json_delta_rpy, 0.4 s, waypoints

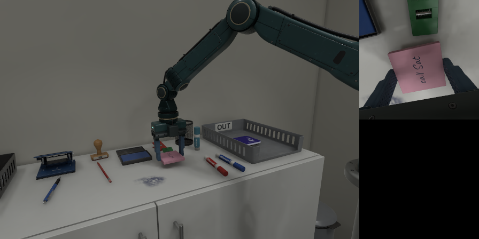R 548 -152 37, -1 -1 -100, -71 -71 1, 75. Camera 262 501 328, 34 -91 -23, -94 -35 -3

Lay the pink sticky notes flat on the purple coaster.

{"arm": {"position": {"x": -27.6, "y": -34.1, "z": 80.7}, "rotation": {"roll": 0.0, "pitch": -0.1, "yaw": 0.0}, "grip": 0.63}}
